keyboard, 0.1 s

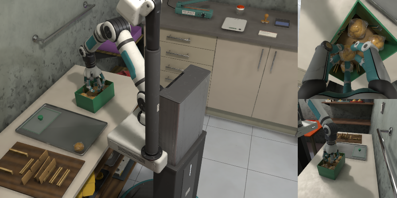R -318 1116 1531, 11 99 -8, -67 13 73, 42, tips 0 -28 147, 26 -9 146, 17 23 146, -17 24 146, -28 -9 147. Base. Camera 1223, 0 62 79, 100 0 0

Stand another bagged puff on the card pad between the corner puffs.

> f6 x15
